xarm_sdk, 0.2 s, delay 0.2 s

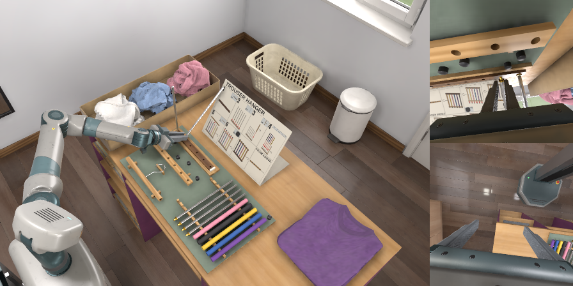R 332 -505 312, 0 0 -100, 0 100 0, 128. L 741 451 57, 82 0 -57, 0 100 0, 16. Base. Camera 143 -552 1442, 39 49 -78, 79 -62 0
right.set_servo_cartesian([332.1, -504.9, 312.4, 179.9, -0.1, 180.0])
right.set_gripper_position(850)
left.set_servo_cartesian([741.4, 450.7, 57.4, -179.7, 55.5, -179.8])
left.set_gripper_position(109)
base.move(0.0, 0.0, 0.0)

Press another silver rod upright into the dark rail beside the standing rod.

right.set_servo_cartesian([331.7, -504.8, 312.5, 179.9, -0.1, 180.0])
left.set_servo_cartesian([741.0, 451.2, 55.4, -179.7, 55.1, -179.8])
